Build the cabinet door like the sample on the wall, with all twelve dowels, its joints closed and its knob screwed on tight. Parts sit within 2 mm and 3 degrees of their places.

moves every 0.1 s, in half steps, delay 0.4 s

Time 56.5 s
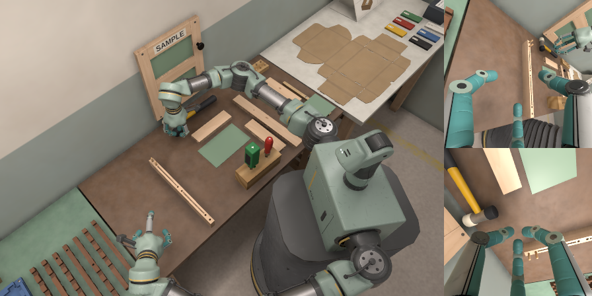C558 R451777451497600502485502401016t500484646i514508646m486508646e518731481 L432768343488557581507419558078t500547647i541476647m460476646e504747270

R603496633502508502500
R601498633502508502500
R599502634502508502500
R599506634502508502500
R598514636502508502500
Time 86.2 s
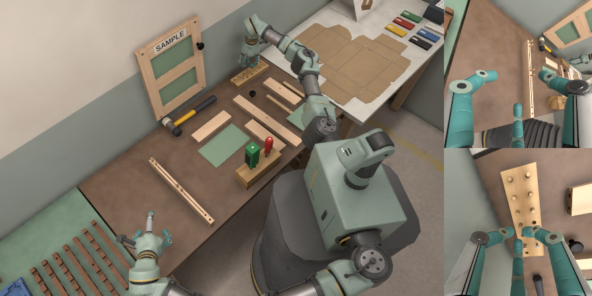C558 R522794556493599508497508400017t500484646i514508646m486508647e576741500 L432768343488557581507419558078t500547647i541476647m460476646e504747271

Rt500504498i496498498m504498498
R504494497t500508496i490494495m509495495
R502476498
R501454496t500508496i490494494m510494494
R499434490t500508496i489494494m511494494
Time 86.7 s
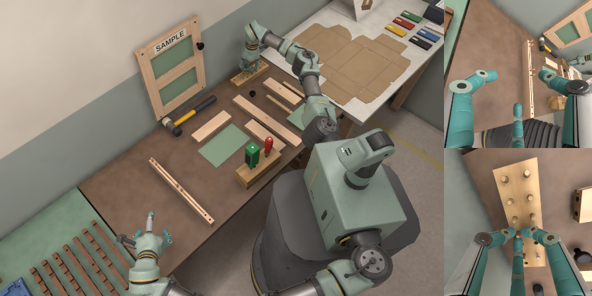C558 R523801556493599508497508400008t500488647i511506647m490506647e577743500 L432768343488557581507419558078t500547647i541476647m460476646e504747271

R497426478500498500500i490494494m510494494
R492440455500488500500
R484460428500476498500m509495495e524500499
R475476394499464496500e530508498
R467484365499456496500t500507497e530510498
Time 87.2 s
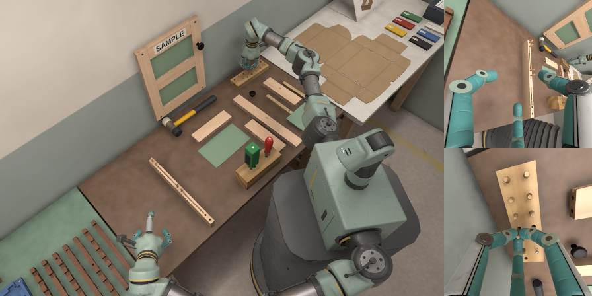C558 R523794555493599508497508400003t500490645i509505646m492504645e577740500 L432768343488557581507419558078t500547647i541476647m460476646e504747271

R462486346499452496500i491495495e528510496
R463488336497450496500e514506498
R463488334497450496500e502500500
R462490332497450496500t500506497i492495496m508496496e486496502
R460492332497450496500m507496496e468498502
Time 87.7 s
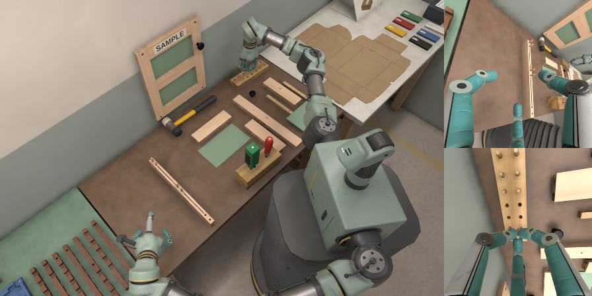C558 R518788538493600507517508402003t500490646i509505646m492504646e584741500 L432768343488557581507419558078t500547647i541476647m460476646e504748271

R460492332497448496500i493495496e456498504
R460492332497448496500t500505498i493496496
R460494332498448498500m506497497
R460496332498448498500t500504498i494496496
R460496332498450498500i494496497m505497498
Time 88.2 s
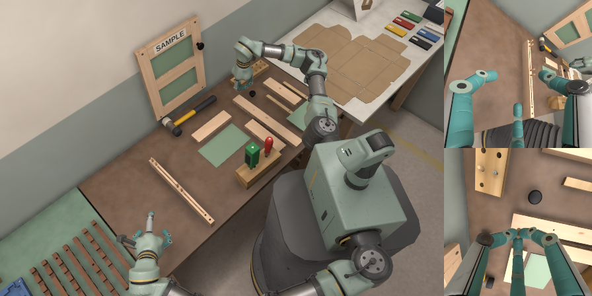C558 R510786505494600504549507413003t500490646i509505646m492504646e582741500 L432768343488557581507419558078t500547647i541476647m460476646e504747271

R460496332498450498500i495497497m505498497
R461496334498450498500t500504498
R461496334498448498500m504498497
R461496334496448499500
R461498334496448499500m505497498e349458446
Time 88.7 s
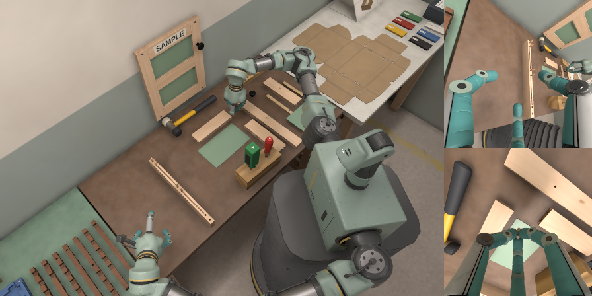C558 R501785469495600502578505438004t500490646i509505646m492505646e565737500 L432768343488557581507419558078t500547647i541476647m460476646e504747271

R460498332496450501500t500505497i494496496m506496497
R461496334498450500500i493496496
R463496334498450500500m507496496
R463496334498450500500i493495496
R460498332496450501500t500506497i492495495m508496495
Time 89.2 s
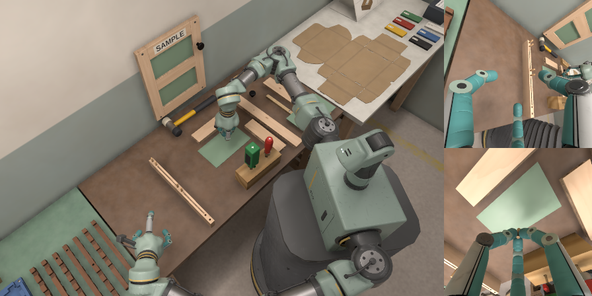C558 R492785436496600499595504469004t500490646i509505646m492505646e537729492 L432768343488557581507419558078t500547647i541476647m460476646e504747271

R460498332496450501500t500507497m509496495
R460498332496448503500i491495495
R462498332496448503500i491494495
R463496336496450503500
R467498349496452503500m508495496e429488367
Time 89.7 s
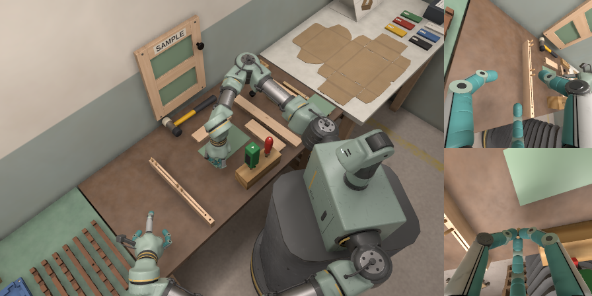C558 R485785406497600497600503500003t500490646i509505646m492504645e509725471 L432768343488557581507419558078t500547647i541476647m460476646e504747271

R470500371496458503500t500506497i492495495m507496496e445494380
R479512406498470502500
R488520441t500505497i493496496m507496496
R494520471
Rm506497497
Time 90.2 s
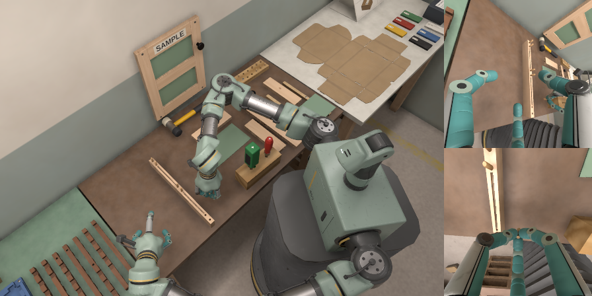C558 R476786372498600494593504536003t500491646i509505646m492504646e491722445 L432768343488557581507419558078t500547647i541476647m460476646e504748271

hold
Rt500506497i492495495m508496496
Rt500507497i491495495
hold
hold
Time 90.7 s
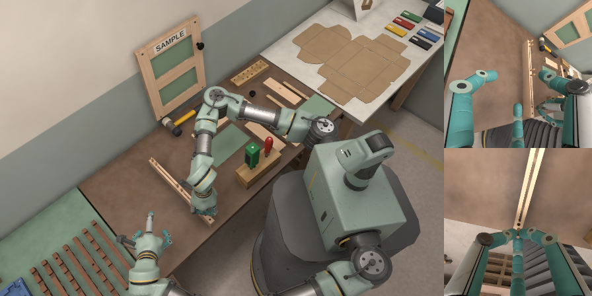C558 R474789364498600494590505543004t500490646i509505646m492504646e488724437 L432768343488557581507419558078t500547647i541476647m460476646e504747271

hold
Rt500505497i493495496m507496496
hold
Rt500505498m506497497
hold
Rm507496496
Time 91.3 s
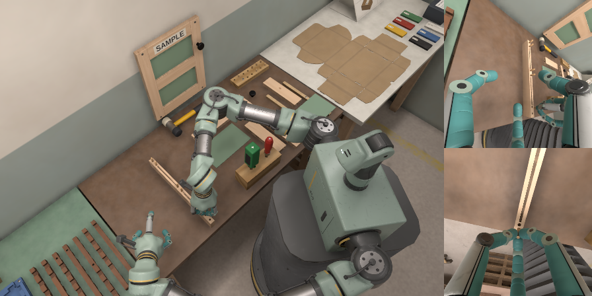C558 R474789364497600493590505543003t500491646i509505646m492505646e488724437 L432768343488557581507419558078t500547647i541476647m460476646e504747271

Rt500506497i493496496
Rt500505498i494496497m506497497
Rt500504498i494497497m505497497
Ri495497497
Rm504498498
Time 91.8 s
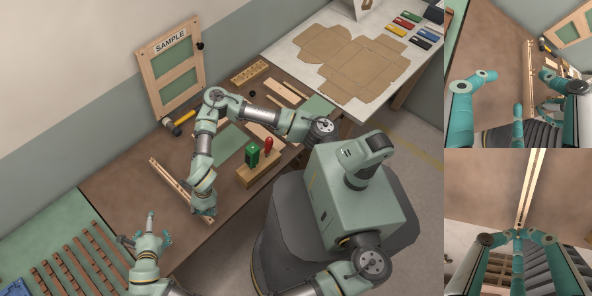C558 R474789364497600493590505543004t500490646i509505646m492504646e488724437 L432768343488557581507419558078t500547647i541476647m460476646e504747271

R502498502t500503498
R502500502i496497498
hold
Rt500505498i494496497m505497497
Ri493496496m506496496
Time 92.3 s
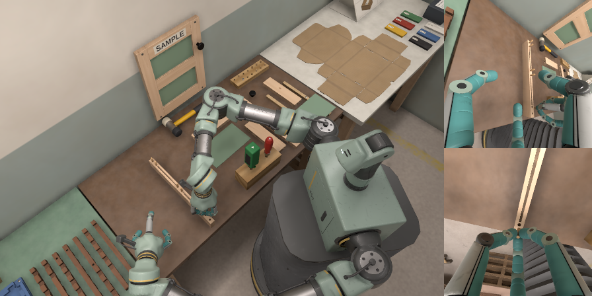C558 R474789364497600493590505543004t500490646i509505646m492505646e488724437 L432768343488557581507419558078t500547647i541476647m460476646e504747271

Rt500506497m507496496
Rm506497497
hold
R502500500502500500500
R500504500508500501500
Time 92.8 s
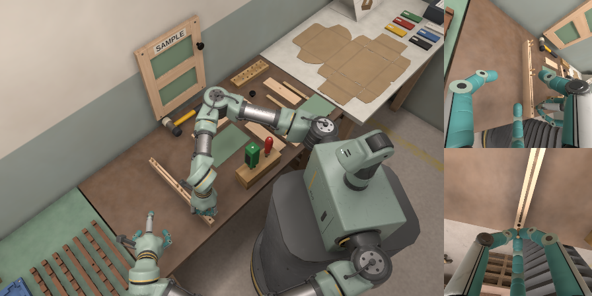C558 R474789365497600493590505543004t500490646i509505646m492504646e488724437 L432768343488557581507419558078t500547647i541476647m460476646e504747271

R498510498510500503500
R500514498
R500518500
R502518500
R502514502
